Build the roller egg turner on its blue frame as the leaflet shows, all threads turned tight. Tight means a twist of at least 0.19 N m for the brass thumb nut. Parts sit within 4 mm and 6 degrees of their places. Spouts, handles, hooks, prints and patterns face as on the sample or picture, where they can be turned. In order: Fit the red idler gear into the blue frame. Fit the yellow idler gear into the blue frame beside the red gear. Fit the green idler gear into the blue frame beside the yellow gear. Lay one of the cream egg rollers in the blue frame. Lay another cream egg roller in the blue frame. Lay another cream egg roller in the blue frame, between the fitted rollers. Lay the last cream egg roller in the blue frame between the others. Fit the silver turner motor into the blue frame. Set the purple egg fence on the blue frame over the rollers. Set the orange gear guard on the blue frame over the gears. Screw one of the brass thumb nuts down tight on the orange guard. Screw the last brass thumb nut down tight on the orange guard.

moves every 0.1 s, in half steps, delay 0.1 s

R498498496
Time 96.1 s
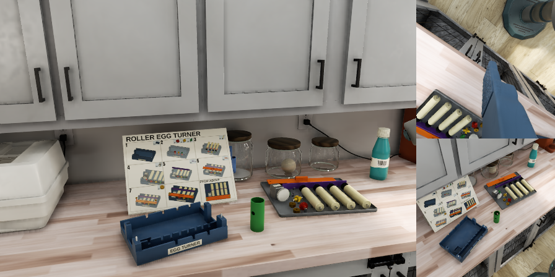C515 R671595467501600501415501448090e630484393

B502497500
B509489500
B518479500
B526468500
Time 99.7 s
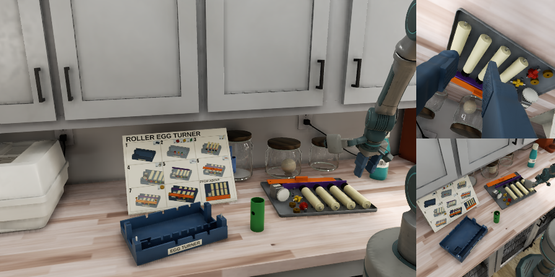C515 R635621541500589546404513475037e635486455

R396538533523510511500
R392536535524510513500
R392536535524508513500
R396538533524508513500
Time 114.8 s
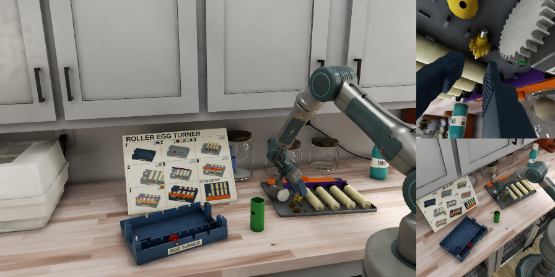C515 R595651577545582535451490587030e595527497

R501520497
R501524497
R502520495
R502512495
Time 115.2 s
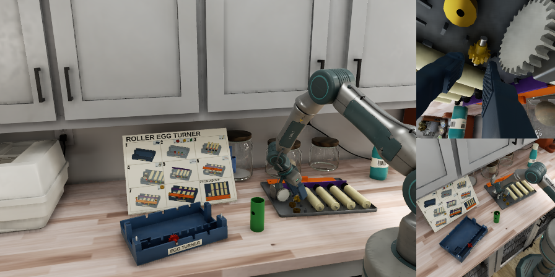C515 R595656577545582535451490587030e594530498

hold
hold
hold
R501498497500500500470
hold
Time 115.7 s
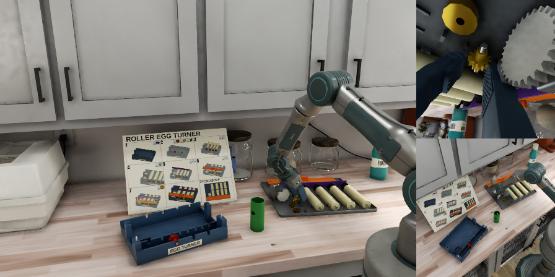C515 R595657576545582535451490587030e594531499

hold
hold
hold
hold
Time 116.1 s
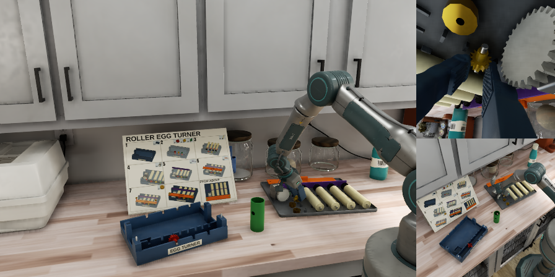C515 R595657576545582535451490587021e594531499

hold
hold
R501486497
R500474496
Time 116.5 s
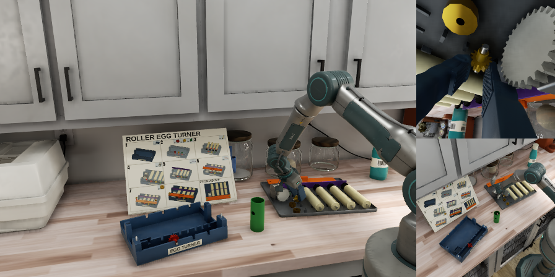C515 R595657576545582535451490587020e594530498

R494454492500498500500
R484440486498494501500
R461432470495486503500
R441434456493478504500
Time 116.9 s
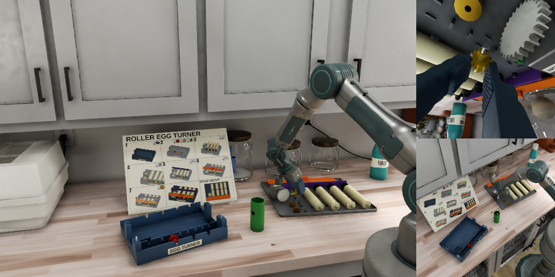C515 R591646574542583536447491584020e595522493

R426440445493474504500
R419444439491472504500
R417448438492470506500
R417450438492468506500
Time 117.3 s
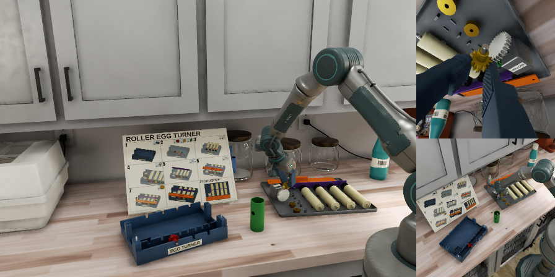C515 R577636564534586539433493574020e593514484

R416454437494466505500
R414458437494466505500
R411462436494466505500
R410468435495466504500
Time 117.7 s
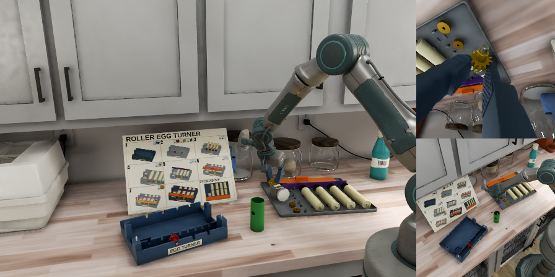C515 R559627552521588542418493556020e591505472

R410474435498464505500
R409480433498464505500
R409486433498464505500
R408492434498464505500
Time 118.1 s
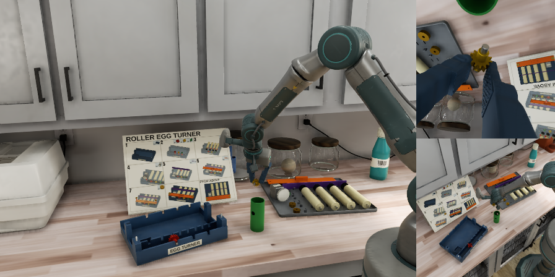C515 R537622537506589545405491531020e587501461

R408500434500464504500
R408508434503464505500
R409516433503464505500
R411522432503464505500
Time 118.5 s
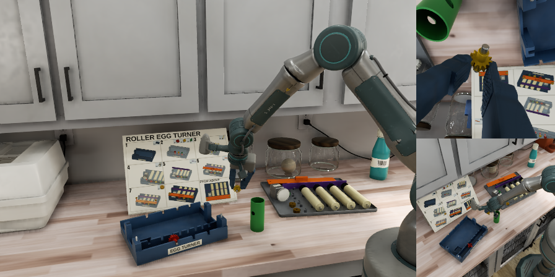C515 R519623525494589546401489508020e583501456

R413526436504464505500
R413532436507466505500
R416534437507466505500
R417538436507466505500
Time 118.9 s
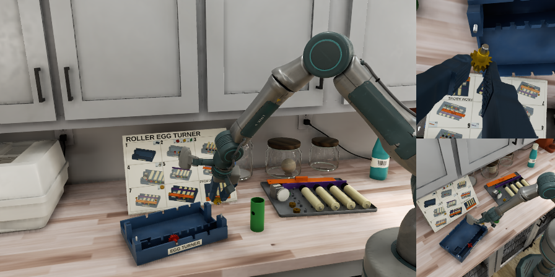C515 R500629512481587546402487483020e575505452

R419538439509468505500
R424540444509470505500
R439538452506476504500
R456536464506482504500
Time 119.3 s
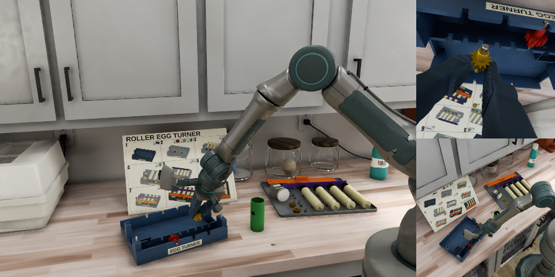C515 R482639499468583545410487460020e563514447

R476528478504488503500
R493522490
R502510499
hold
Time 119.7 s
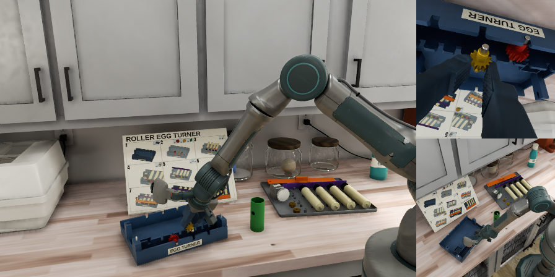C515 R478644496464582545412487454020e559518447

hold
R504498498
hold
R504504500501500502500
R505510502503498501500
R507514501
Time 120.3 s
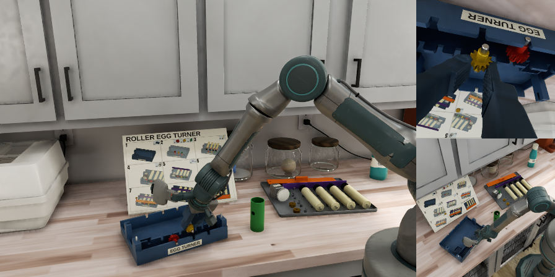C515 R478645497464582545412486454020e558519447

R504516500
R504516500
R504516500
R504514500
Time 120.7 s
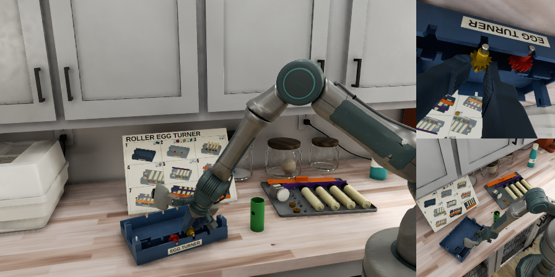C515 R478649497464581546412487454020e557521448

R504512498
R502506499
hold
hold
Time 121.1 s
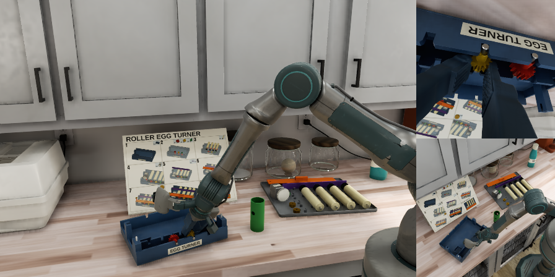C515 R478651497464581546412487454020e556522448

R504500498498500501510
R504500498498500501505
hold
R504502498500500500500
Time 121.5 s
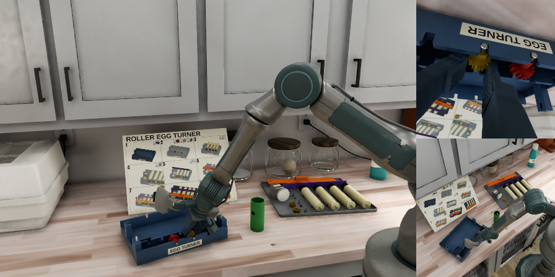C515 R478651497463581545412486454025e556522448

R502494499
R502484499
R508470507500502500500
R523458520503504501500
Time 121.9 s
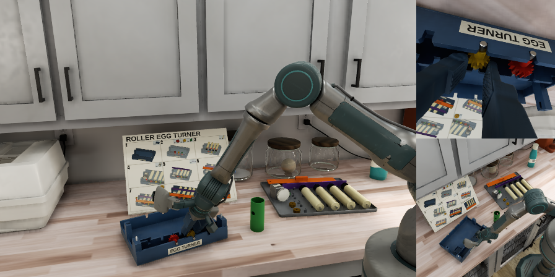C515 R478649497464581546412487454025e557520448

R544456541503508501500
R564460562503510501500
R576466579503514501500
R581470583505516502500
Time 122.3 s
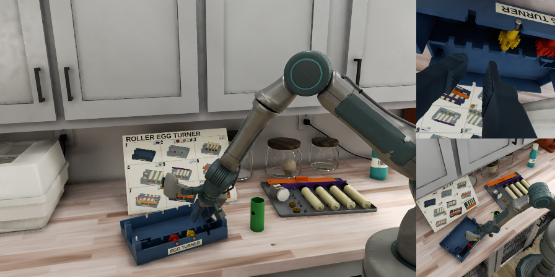C515 R487642507466580549410487458025e563515450

R582472582505516502494
R586474581507514501500
R586474581507516501500
R588478580505516502500
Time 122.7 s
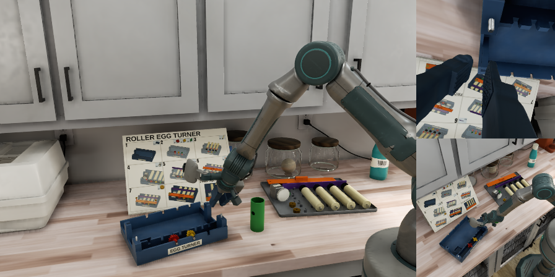C515 R504636524470578555406487468019e572510457

R588480580505516502500
R590484581507516501500
R591488578507516501500
R591492578508516503500
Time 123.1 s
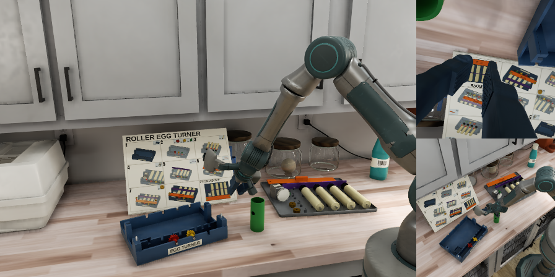C515 R522633540475575561403487478019e580507463

R593498577506516504500
R595502576506516504500
R594504574508514503500
R594508574508514503500
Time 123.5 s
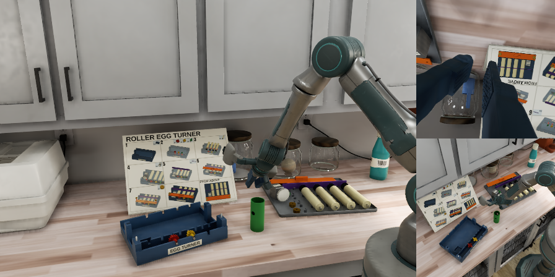C515 R541633556480572567402485488019e588507471

R591512573508514503500
R591516573508516503500
R590520572508516503500
R590520572508514503500
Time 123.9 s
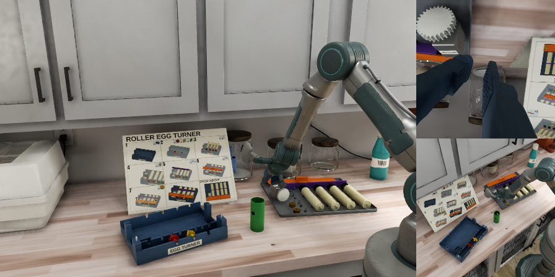C515 R562637574486567573402483498019e596511484

R590524572508514503500
R590526570508514503500
R578532560506512504500
R559542543506508504500
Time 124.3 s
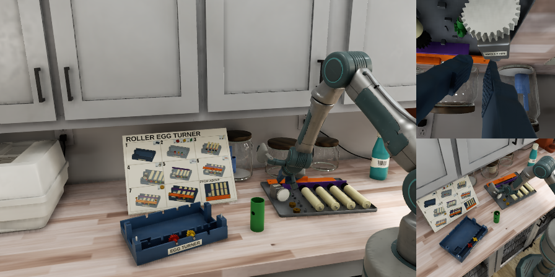C515 R578642586491564576402480505019e602517492

R535544525505506502500
R513536509
R502518499
R500506496
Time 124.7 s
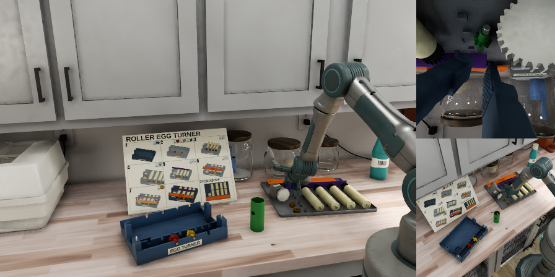C515 R585651592493562578403479508019e605525500

hold
hold
hold
R498504496
R498510496
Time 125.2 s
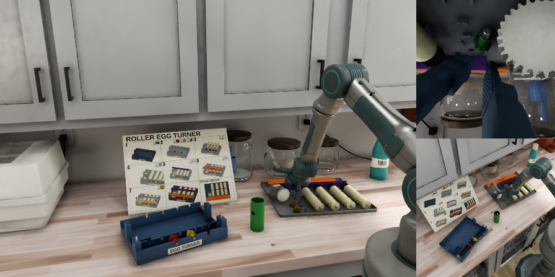C515 R585651592493562578403479508019e605526500

R498520496
R499522498498500501500
R501520497
R503510496500500500500
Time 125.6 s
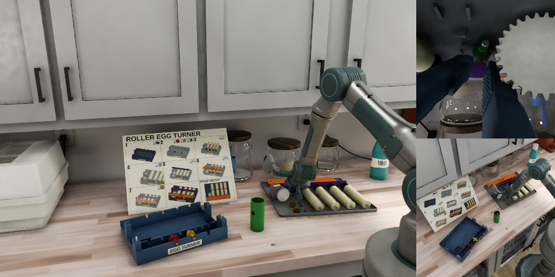C515 R585656592493562578403479508019e604529502

R503504496
hold
hold
R501496497500500500481
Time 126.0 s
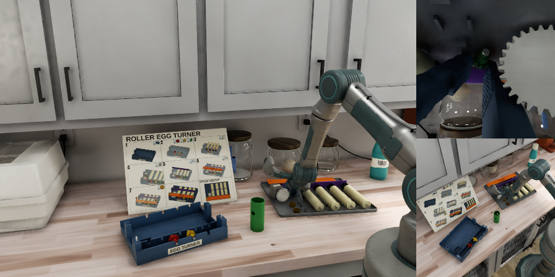C515 R585657591493562578403479508019e604530502

hold
hold
hold
hold
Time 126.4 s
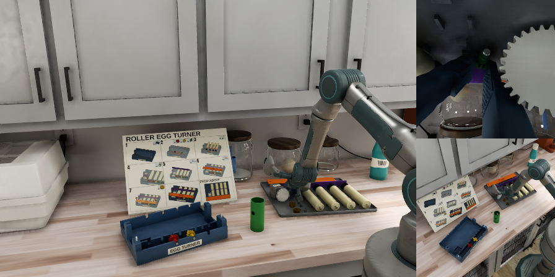C515 R585657591493562578403479508015e604530502

hold
R499488498
R498476496
R497454495
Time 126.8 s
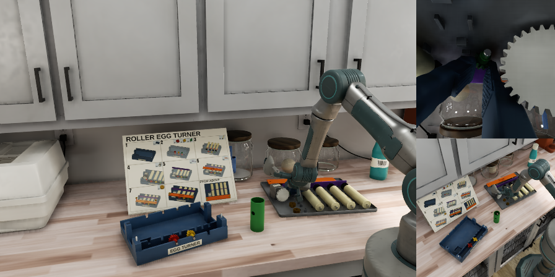C515 R585656591493562578403479508014e604528501

R495438489
R476432474499496498500
R456436455500492496500
R436444438500488496500
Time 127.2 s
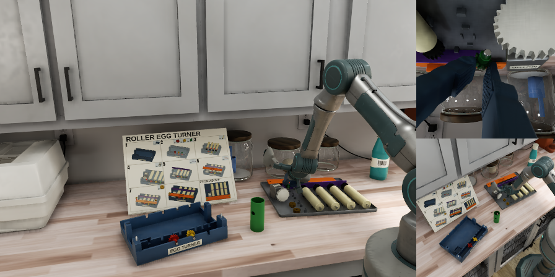C515 R582644588492563577402480506014e604518494

R427452429500488496500
R424460426500486496500
R423462424499486494500
R423466424499486494500
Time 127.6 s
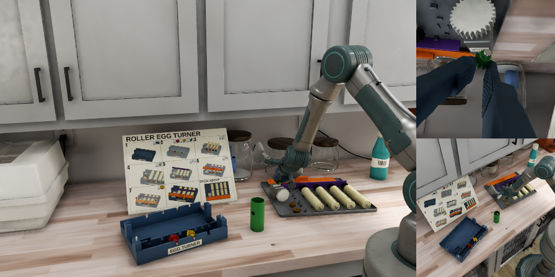C515 R569636576488563577401483499014e599512485

R422468422500486496500
R422474422500486496500
R422476422500486496500
R419482421500486496500
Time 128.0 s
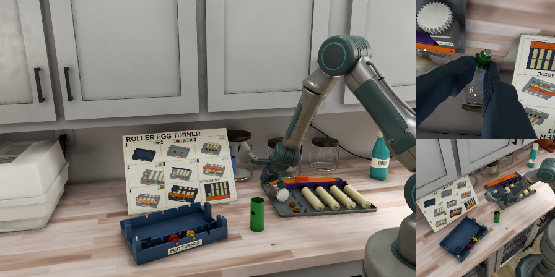C515 R550629559483564575401488488014e591505471

R419486421500486496500
R421494420500484496500
R421500420500484496500
R421506420501486497500
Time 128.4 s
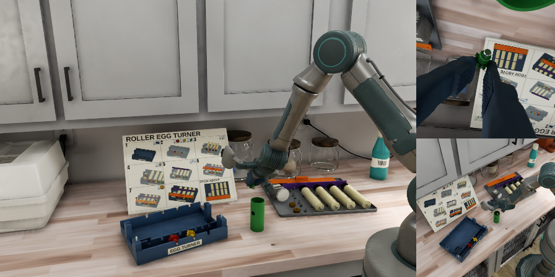C515 R533627543478564573403491478014e583504462

R420510423503486496500
R422514422503484496500
R422518422500484496500
R425522423500486496500
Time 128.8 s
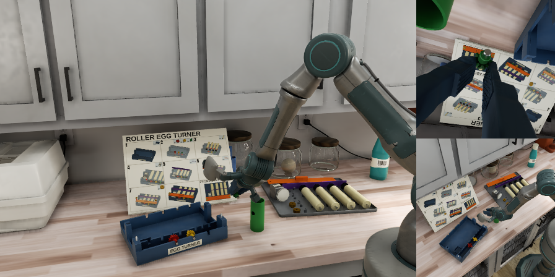C515 R516630527472564572405495468014e574507454

R426526425503486496500
R427528427503486496500
R430530430501486497500
R442530439501488497500
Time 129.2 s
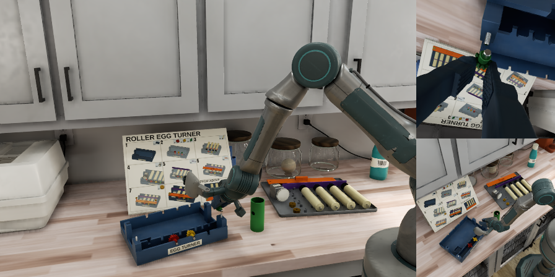C515 R499636511468564570409499459014e563513447

R456528455502490499500
R476526474
R492522488
R501510497
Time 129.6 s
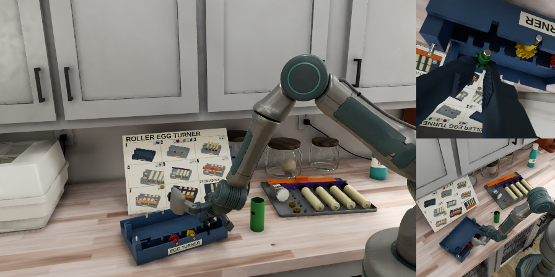C515 R491643503465564569411501454014e558518445

hold
hold
hold
hold
R504498500
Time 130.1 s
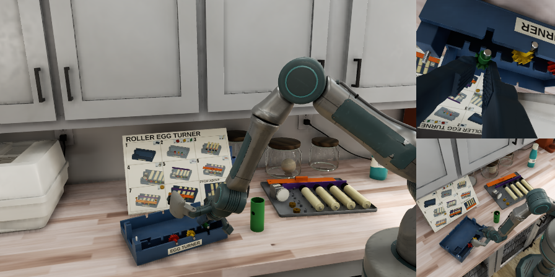C515 R490644503465564569411500454014e557519445

R505498502
R505496502
hold
hold
hold
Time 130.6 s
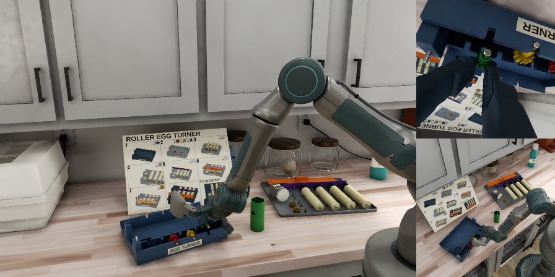C515 R491644504465564569411500454014e558519445

R502502499500496500500
R502506499500492500500
R504510500
R504510500
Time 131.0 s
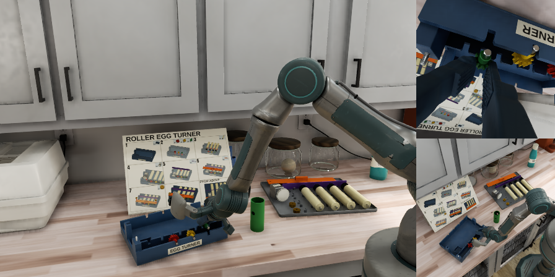C515 R491645504463564567413500451014e557519445

R504512498500498500500
R502514499
R504514498
R502512499
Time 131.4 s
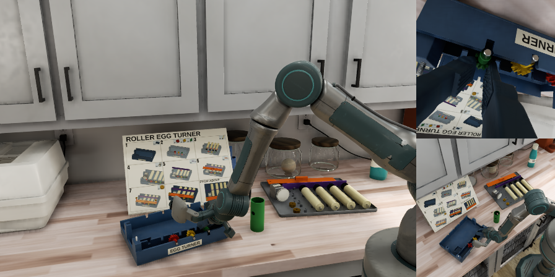C515 R491649504462564567413500450014e556522446

R502508499
R504508500
hold
hold
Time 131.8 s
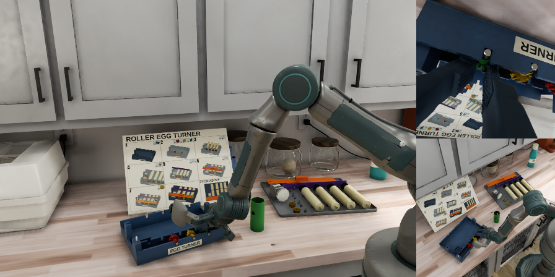C515 R491651504462564567413500451014e555523447

hold
R502498499500500500510
R502498499500500500505
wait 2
R503492501
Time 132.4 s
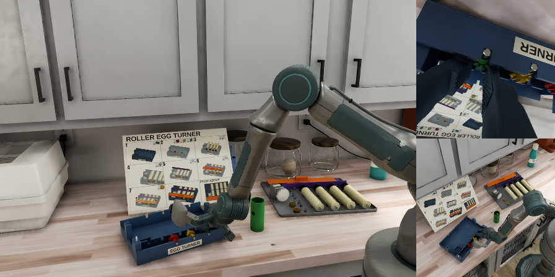C515 R491651504462564567413500451019e555523447

R504482498
R504470498
R504460498498500496500
R511450504495500498500
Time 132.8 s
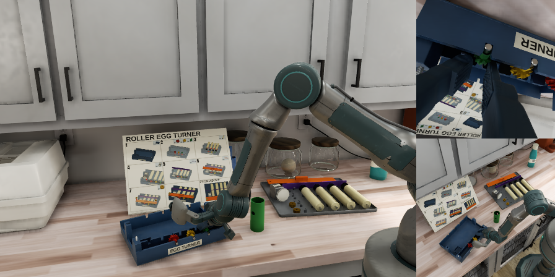C515 R491648504462564567413500451019e556521446

R523442511492500502500
R544440523487500506500
R567446536480502505500
R583454546476502505500
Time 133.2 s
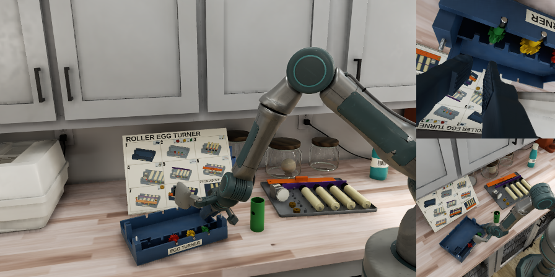C515 R496636507461568562413496451019e569508449

R589458550475504503500
R593462550474506502500
R593466548474506502500
R595472549475506499525
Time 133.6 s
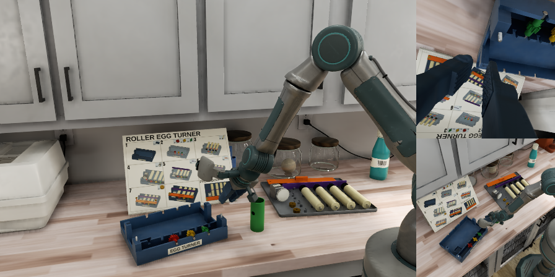C515 R514628517461577550412485455019e586498454

R596478551475508499500
R597482553475508499500
R601492551475508499500
R602500550473508500500
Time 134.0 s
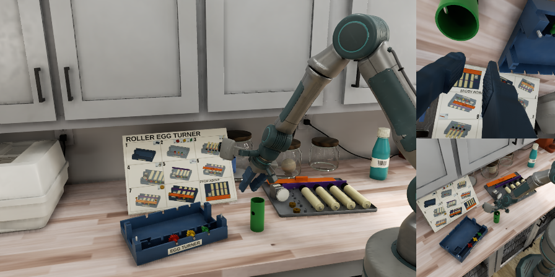C515 R533623528463585537410477463044e600494460

R601508548472508498500
R600514549471508496500
R599522548472506493500
R597528548473506491500
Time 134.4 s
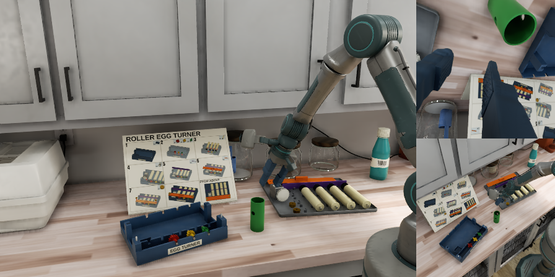C515 R552625537465591523408472472044e607495466

R594530547473506491500
R593534546472506489500
R591540545472506487500
R588544544473504486500
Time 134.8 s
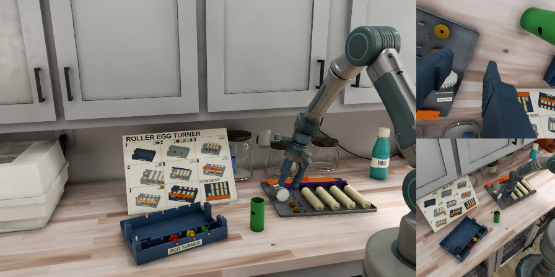C515 R574633548472596503405473482044e614504483

R586548545475504485500
R585548543476502483500
R583548542478502482500
R574546537481502483500
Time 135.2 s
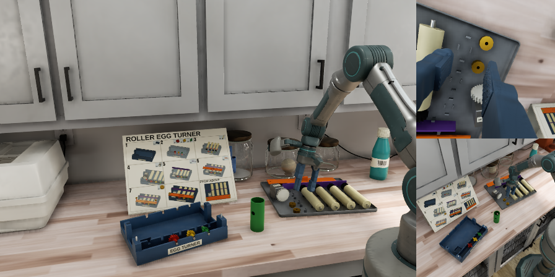C515 R592643557482597485403480489044e619518498

R559542529486502485500
R538534519490500489500
R517526507
R505516502
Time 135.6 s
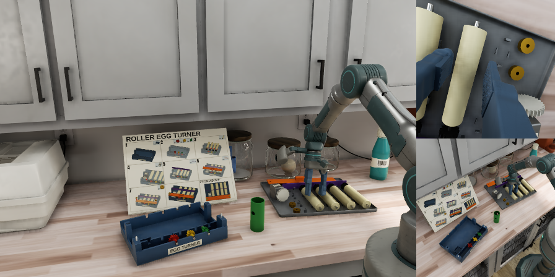C515 R603651563489596475401487492044e621528505

R501506497
hold
hold
hold
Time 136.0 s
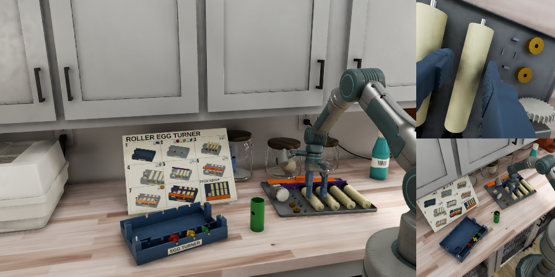C515 R604654563490596475401488492044e621530507

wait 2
R496496495
R495496494
hold
R498498496
